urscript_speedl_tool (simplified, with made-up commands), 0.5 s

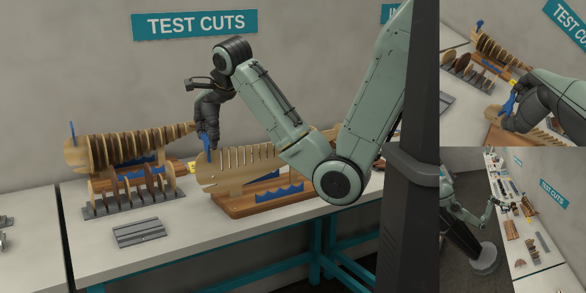R -44 290 969, -3 100 6, -34 -7 94, 56, tips 20 19 149, 27 100 150, 6 86 149, -16 89 146. Base. Camera 1307, -2 31 95, 100 5 0

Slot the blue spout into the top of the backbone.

speedl(in_tool([-0.040, 0.021, -0.026, 0.00, 0.00, 0.00]), a=5)
rq_move(113)
set_thumb([-0.002, -0.018, 0.000])
set_index([0.000, 0.016, 0.000])
set_middle([0.000, 0.014, 0.001])
set_ring([0.000, 0.014, 0.000])
set_base([0.000, 0.000, 0.000])
